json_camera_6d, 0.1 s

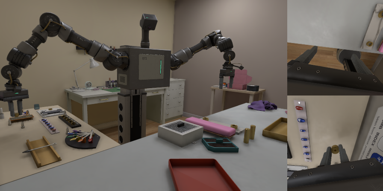R -643 91 907, -2 98 18, -50 14 -86, 23. L 569 -62 1240, -1 98 18, -82 9 -57, 110. Base. Camera 365, 2 -98 -18
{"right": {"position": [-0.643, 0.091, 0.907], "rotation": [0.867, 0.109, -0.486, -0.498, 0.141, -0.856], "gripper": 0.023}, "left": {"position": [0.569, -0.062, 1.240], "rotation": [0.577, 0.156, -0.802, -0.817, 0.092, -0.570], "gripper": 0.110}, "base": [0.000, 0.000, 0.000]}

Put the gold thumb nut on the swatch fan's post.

{"right": {"position": [-0.586, 0.078, 0.896], "rotation": [0.947, 0.075, -0.311, -0.319, 0.167, -0.933], "gripper": 0.000}, "left": {"position": [0.569, -0.061, 1.239], "rotation": [0.577, 0.156, -0.802, -0.817, 0.091, -0.570], "gripper": 0.110}, "base": [0.000, 0.000, 0.000]}
